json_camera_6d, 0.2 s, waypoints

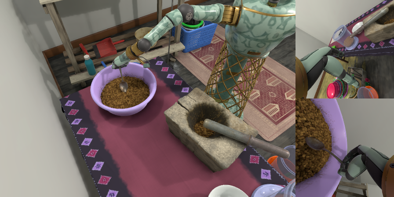R -143 -155 955, -24 21 95, -92 26 -29, 0, tips 15 28 90, 16 46 92, 5 32 86. L 586 -76 662, 3 61 79, 23 -77 59, 81, tips 13 10 103, 18 -89 104, 3 -89 105. Camera 770, -3 -61 -79
{"right": {"position": [-0.143, -0.155, 0.955], "rotation": [0.305, 0.944, -0.128, -0.921, 0.259, -0.290], "gripper": 0.000, "thumb": [0.015, 0.028, 0.090], "index": [0.016, 0.046, 0.092], "middle": [0.005, 0.032, 0.086]}, "left": {"position": [0.586, -0.076, 0.662], "rotation": [-0.973, -0.163, 0.162, 0.228, -0.772, 0.593], "gripper": 0.081, "thumb": [0.013, 0.010, 0.103], "index": [0.018, -0.089, 0.104], "middle": [0.003, -0.089, 0.105]}}

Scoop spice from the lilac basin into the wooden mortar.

{"right": {"position": [-0.140, -0.137, 0.963], "rotation": [0.309, 0.935, -0.177, -0.923, 0.249, -0.294], "gripper": 0.000, "thumb": [0.015, 0.029, 0.089], "index": [0.016, 0.044, 0.091], "middle": [0.006, 0.032, 0.086]}, "left": {"position": [0.586, -0.076, 0.662], "rotation": [-0.973, -0.164, 0.161, 0.228, -0.772, 0.593], "gripper": 0.081, "thumb": [0.013, 0.010, 0.103], "index": [0.018, -0.089, 0.104], "middle": [0.003, -0.089, 0.105]}}
